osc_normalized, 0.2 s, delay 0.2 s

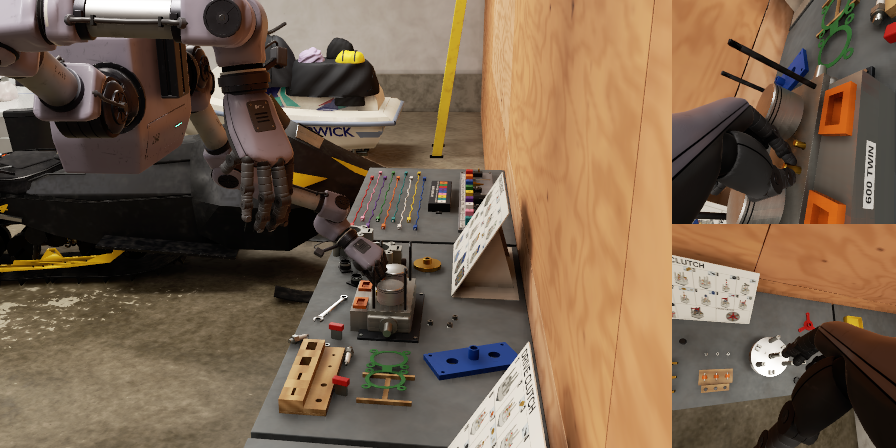R 377 -456 1452, -40 23 -89, 71 -54 -46, 96, tips 15 -12 123, 26 105 124, 5 106 125, -16 106 122, -40 102 103. L 442 512 888, 39 20 -90, -70 70 -14, 0, tips 13 -40 123, 21 -55 125, 5 -45 63, -12 -43 56, -28 -40 51. Base. Camera 651 -1412 1753, -16 93 -33, 99 16 -2

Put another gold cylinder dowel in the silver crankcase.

[0.000, 0.000, 0.000, 0.000, 0.000, 0.000, -1.00, 0.000, 0.000, 0.000, 0.000, 0.000, 0.000, 0.000, 0.000, 0.000, 0.000, 0.000, 0.000, 0.000, 0.000, 0.000, 0.005, 0.000, 0.023, 0.000, 0.000, 0.000, 1.00, 0.005, 0.028, 0.015, 0.000, -0.025, 0.013, 0.000, 0.000, 0.000, 0.000, 0.000, 0.000, 0.000, 0.000, 0.000, 0.000, 0.000, 0.000]
